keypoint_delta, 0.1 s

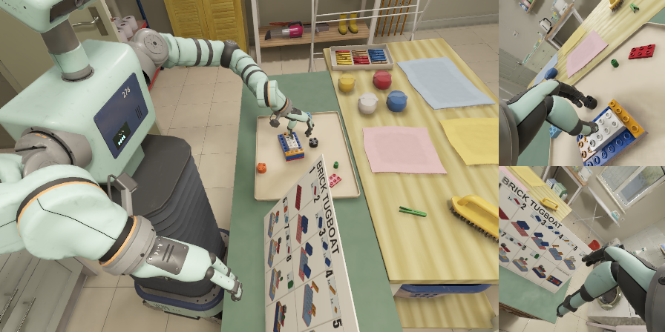R -111 396 149, -1 100 0, 98 1 -22, 81, tips 13 -10 103, 18 89 104, 3 90 105. L 97 677 741, 0 100 0, -99 0 -17, 41, tips 12 -13 105, 20 -66 106, 6 -66 105. Base. Camera 748, -8 74 67, 99 11 0

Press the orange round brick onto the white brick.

R499500500500500500500500500 L500500500504501501495501499t500500500i500500500m500500500 B500500500
